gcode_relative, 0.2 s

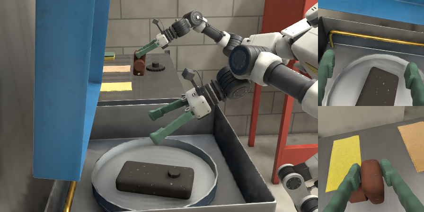R 846 -579 236, 86 -4 -51, -5 -100 0, 34. L 824 244 245, 86 -2 -50, -2 -100 0, 124. Camera 875 1054 671, -7 -91 -41, -100 8 -1

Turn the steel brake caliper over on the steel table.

T1 G91 G1 X-1.8 Y8.6 Z-4.6 A0.0 B0.0 C0.0 S22.3
T2 G91 G1 X0.0 Y0.1 Z0.0
